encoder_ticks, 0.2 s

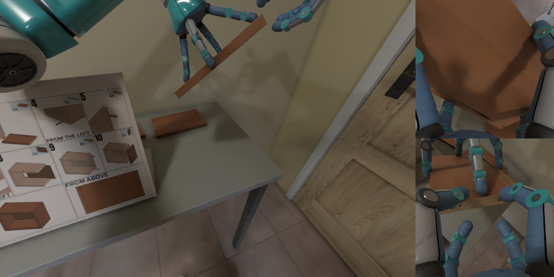R joints 69 35 -47 95 80 -64 116, 520 6 368, 24 68 -69, 69 -62 -37, 49, tips 0 -32 123, 31 0 123, 0 31 123, -31 0 123. L joints 51 27 -21 83 80 -94 50, 515 106 289, -4 -64 -76, -99 -6 9, 123, tips 0 68 123, 93 0 111, 0 -69 123, -90 0 114. Torso joints 580. Base. Head 16 40. Camera 158 24 364, 73 21 -65, 27 -96 0
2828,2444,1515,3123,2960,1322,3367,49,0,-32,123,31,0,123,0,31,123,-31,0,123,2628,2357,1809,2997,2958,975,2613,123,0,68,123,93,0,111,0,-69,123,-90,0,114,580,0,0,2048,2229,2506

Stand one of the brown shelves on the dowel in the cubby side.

2828,2444,1516,3125,2961,1321,3367,51,0,-32,123,33,0,123,0,33,123,-33,0,123,2591,2352,1829,3016,2956,1009,2650,108,0,31,124,88,0,115,0,-15,120,-85,0,117,580,0,0,2048,2230,2506
